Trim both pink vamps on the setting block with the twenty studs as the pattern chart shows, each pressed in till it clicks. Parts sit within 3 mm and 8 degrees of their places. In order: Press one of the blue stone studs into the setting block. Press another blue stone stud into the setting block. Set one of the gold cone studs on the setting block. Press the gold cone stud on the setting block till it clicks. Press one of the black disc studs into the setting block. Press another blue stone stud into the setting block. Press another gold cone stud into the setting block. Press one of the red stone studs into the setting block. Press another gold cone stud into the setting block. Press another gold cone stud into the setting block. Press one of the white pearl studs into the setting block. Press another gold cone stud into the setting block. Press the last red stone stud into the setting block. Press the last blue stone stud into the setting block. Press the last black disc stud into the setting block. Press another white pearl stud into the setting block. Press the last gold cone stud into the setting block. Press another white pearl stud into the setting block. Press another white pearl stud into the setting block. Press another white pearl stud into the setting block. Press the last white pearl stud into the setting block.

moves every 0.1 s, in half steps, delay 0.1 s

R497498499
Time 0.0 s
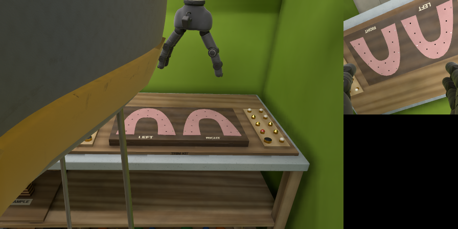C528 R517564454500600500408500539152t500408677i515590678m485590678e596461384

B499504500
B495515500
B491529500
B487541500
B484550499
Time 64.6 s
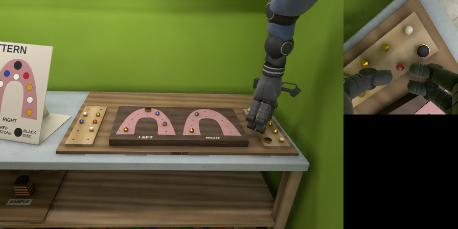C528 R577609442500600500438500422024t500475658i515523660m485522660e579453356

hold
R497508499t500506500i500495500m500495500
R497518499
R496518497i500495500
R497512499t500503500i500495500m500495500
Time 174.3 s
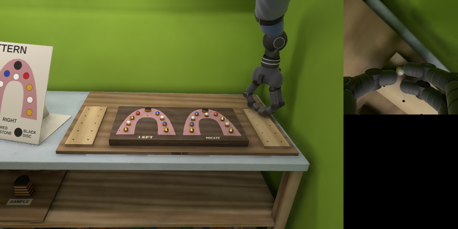C528 R588613477500600500566500425005t500484659i515513661m485510659e549472387

R496494497
R496478497
R496460495
R486446494500502500500
R468446489500504500500
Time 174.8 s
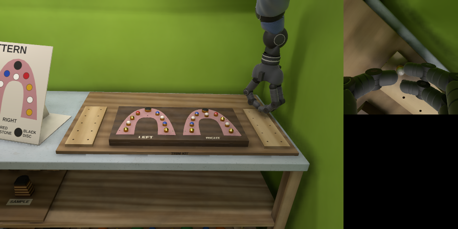C528 R587610478500600500566500425005t500484659i515514661m485510659e552468386

R435458485500506500500
R410476480500506500500
R396488480501506502500
R395496480499506503500
R395498480498506501500
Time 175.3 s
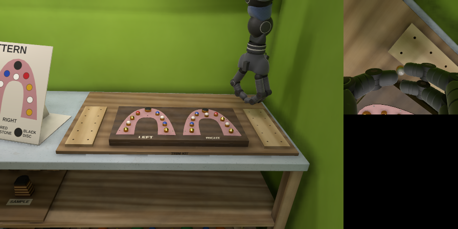C528 R570601474501600501562500422005t500484659i515514661m485510659e562458378

R392498480498506501500
R394498479499508503500
R395498478499508503500
R396496480501506502500
R396498480500506500500
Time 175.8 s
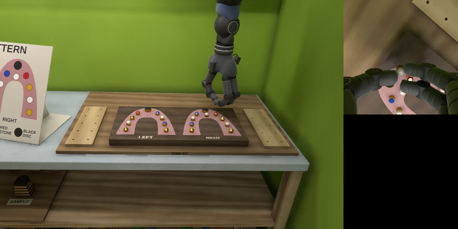C528 R545601469500600500558500418005t500484659i515514661m485510659e563458376

R394498479498506501500
R393498481498506501500e477512522
R395496481500506500500e477512522
R396496480500506500500t500502499i500496497e478514520
R395498478499506503500e474518524
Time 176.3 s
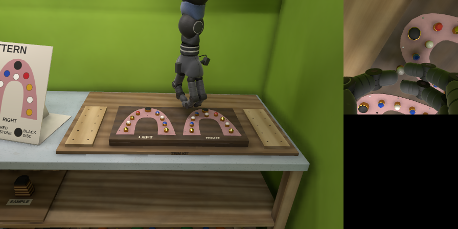C528 R517601464501600500553500415005t500484659i515514661m485510659e560461380

R396498480499508503500e472518525
R404500482500508500500
R413504482500506500500
R433512486498504501500
R453518490498504501500
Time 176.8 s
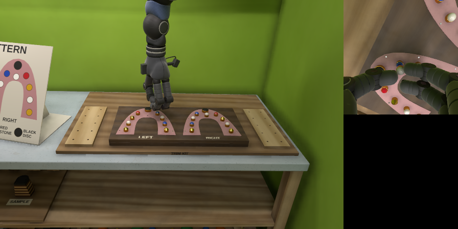C528 R489602458500600501547500411005t500484659i515513660m485510659e553465386

R473518495
R489512496
R496504497
R497500499
hold
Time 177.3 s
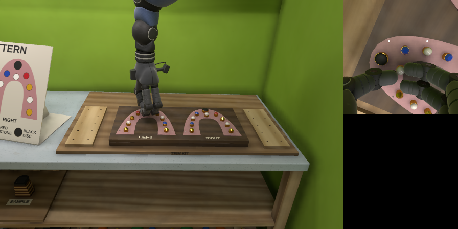C528 R483606456500600500545500411005t500484659i515513660m485510659e549468388

hold
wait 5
R498498501
R496500500
R496504500
R497506499
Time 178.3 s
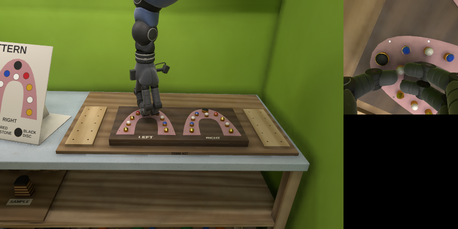C528 R482607457500600500545500411005t500484659i515513660m485510659e549469388

R499504498
hold
hold
hold
R497502499t500506498i500494497m500497499
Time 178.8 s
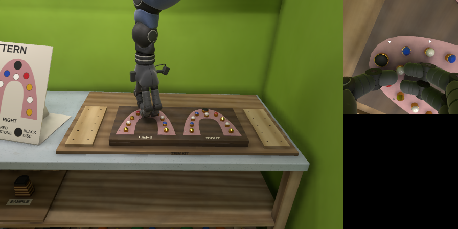C528 R483608457500600500545500411005t500484659i515513660m485510659e549469388

R497506499t500511495i500490495m500494497
R497506499t500515491i500486492m500490494
R498508496i500485492m500492495
R498512496t500515491i500484492
R498514496500502500500i500483492m500498500
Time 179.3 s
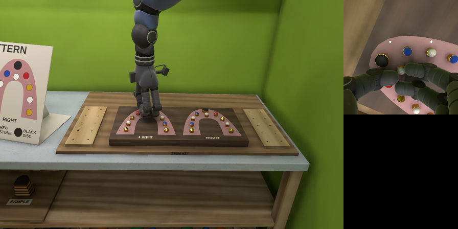C528 R482608457500600500545500411000t500485658i515515660m485501654e548470389

R500514496t500514492
R500514496
Rt500515491i500484493
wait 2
R499510494t500507496i500491497
R501504493t500500501i500499500m500499500
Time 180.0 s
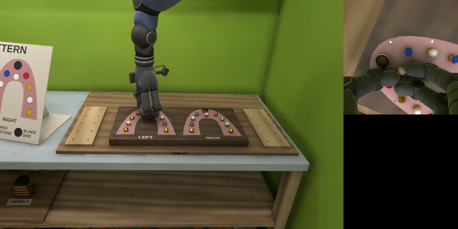C528 R482609457500600500544500410000t500486658i515516661m485500655e548471389

R499500494t500498500i500501500m500502500
R500494496t500497500i500503500m500503500
R500478496t500496499i500505500m500505500
R498460496t500492500i500508500m500514502
R495442498t500485500i500515500m500524504
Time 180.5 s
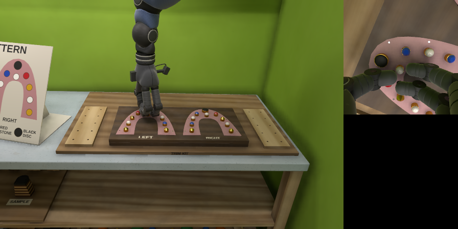C528 R483607457500600500544500410005t500483658i515517661m485503655e549470388

R495430498t500484502i500515500m500522504
R497414495i500510499m500520503e515444499
R499400489e520438495
R497394481m500507501e523438489
R497404466
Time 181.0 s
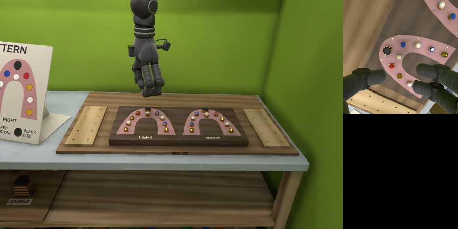C528 R483585455500600501544501410044t500465660i515533660m485531659e554457387

R499430447t500501499
R497460430
R498484432
R497494448
R498500472
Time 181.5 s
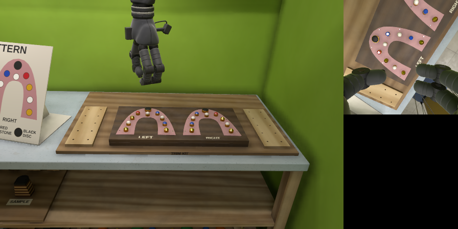C528 R483572440500600501544501410045t500466659i515533660m485533660e562448379

R496500491
hold
hold
hold
hold
hold
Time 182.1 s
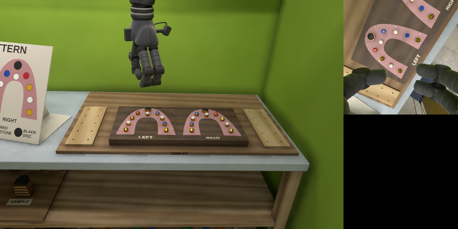C528 R483572438500600500544500410045t500466659i515533660m485533660e563448378

hold
hold
hold
hold
hold
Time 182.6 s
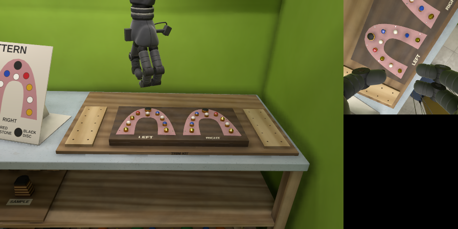C528 R483572438500600500544500410045t500466659i515533660m485533660e563448378

hold
hold
hold
hold
hold
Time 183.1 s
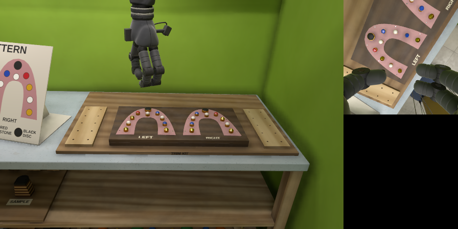C528 R483572438500600500544500410045t500466659i515533660m485533660e563448378

done
